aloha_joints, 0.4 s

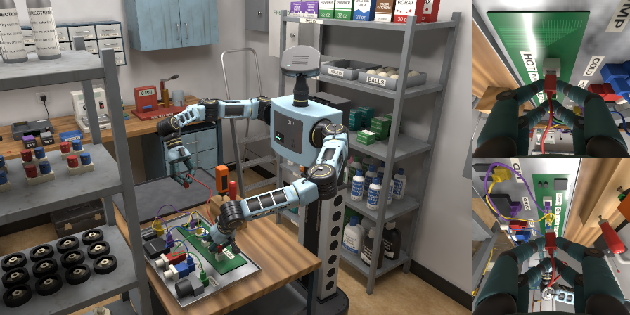R joints 96 18 -92 57 -58 76 32, 581 -4 226, -6 54 -84, -100 -9 2, 10, tips 18 -14 130, 19 12 130, -19 5 130, -19 -4 130. L joints 78 44 -91 64 -60 69 14, 574 213 71, 0 -55 -84, 100 5 -4, 10, tips 18 11 129, 19 -14 130, -19 -5 131, -19 4 131. Torso joints 737. Base. Camera 1048 1208 884, -45 -80 -40, -87 50 -2
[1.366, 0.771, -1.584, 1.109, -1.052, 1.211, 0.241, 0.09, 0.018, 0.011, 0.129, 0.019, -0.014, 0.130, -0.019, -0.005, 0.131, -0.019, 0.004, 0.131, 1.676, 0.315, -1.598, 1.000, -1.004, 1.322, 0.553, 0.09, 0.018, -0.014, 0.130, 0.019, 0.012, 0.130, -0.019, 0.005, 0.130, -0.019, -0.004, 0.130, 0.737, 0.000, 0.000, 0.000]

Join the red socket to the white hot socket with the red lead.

[1.360, 0.768, -1.584, 1.103, -1.052, 1.207, 0.236, 0.00, 0.018, -0.017, 0.110, 0.019, 0.030, 0.094, -0.019, 0.038, 0.088, -0.019, -0.038, 0.088, 1.675, 0.313, -1.597, 0.996, -1.003, 1.323, 0.551, 0.00, 0.018, 0.017, 0.112, 0.019, -0.034, 0.088, -0.019, -0.036, 0.090, -0.019, 0.037, 0.090, 0.737, 0.000, 0.000, 0.000]
